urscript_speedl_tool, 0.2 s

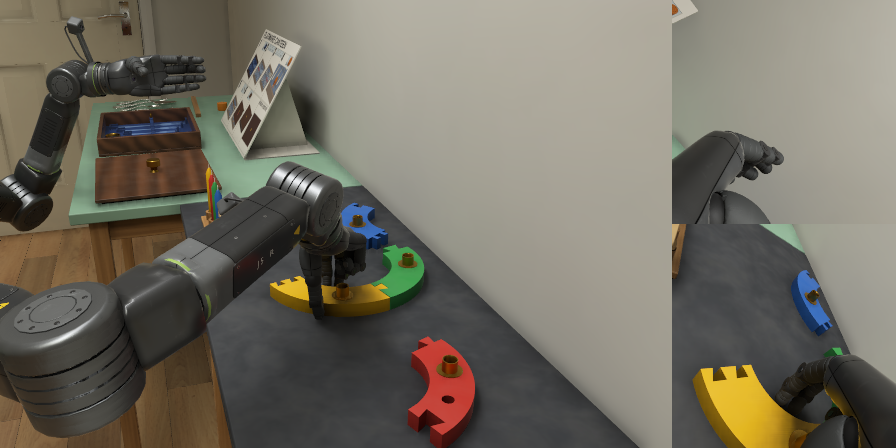R -16 435 805, 5 100 7, 26 -8 96, 59, tips 15 10 124, 24 84 125, 7 84 125, -10 41 65, -22 39 59. L -300 183 1204, 72 -9 -69, -69 1 -72, 96, tips 15 12 123, 21 -106 124, 4 -106 125, -13 -107 122, -28 -104 102. Camera 1255, 0 38 93, 100 0 0

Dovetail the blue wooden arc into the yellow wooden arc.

speedl(in_tool([-0.001, 0.025, -0.056, 0.01, 0.00, 0.11]), a=5) # right
rq_move(92) # right
set_thumb([0.000, 0.000, 0.000]) # right
set_index([0.000, 0.000, 0.000]) # right
set_middle([0.000, 0.000, 0.000]) # right
set_ring([0.000, 0.000, 0.000]) # right
set_little([0.000, 0.000, 0.000]) # right
speedl(in_tool([0.000, 0.000, 0.000, 0.00, 0.00, 0.00]), a=5) # left
rq_move(0) # left
set_thumb([0.000, 0.000, 0.000]) # left
set_index([0.000, 0.000, 0.000]) # left
set_middle([0.000, 0.000, 0.000]) # left
set_ring([0.000, 0.000, 0.000]) # left
set_little([0.000, 0.000, 0.000]) # left
